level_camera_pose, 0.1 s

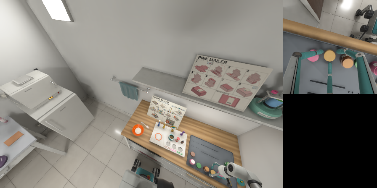R 660 1143 41, 0 100 0, -75 0 66, 53, tips 0 -34 199, 28 16 200, -29 16 200. Base. Camera 1164, 0 74 67, 100 1 0
R665786260500600500425500566053t500500500i500500500m500500500 B500500500

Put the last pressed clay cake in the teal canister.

Rt500501500i499499500m501500500
